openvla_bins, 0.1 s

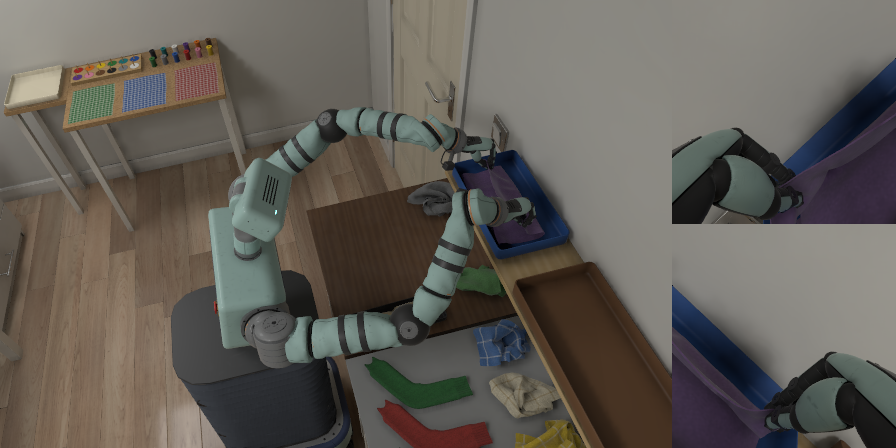R 439 -8 1309, 41 45 79, 87 -44 -20, 0, tips 13 37 105, 19 43 106, 3 40 106. L 399 -154 1443, 45 58 68, -87 44 20, 0, tips 12 -35 104, 18 -41 105, 2 -38 105. Base. Camera 2262, -9 -64 -76

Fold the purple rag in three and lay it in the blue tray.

125 131 130 126 123 132 0 128 128 128 128 128 128 128 128 128 125 130 130 127 124 131 0 128 128 128 128 128 128 128 128 128 128 128 128
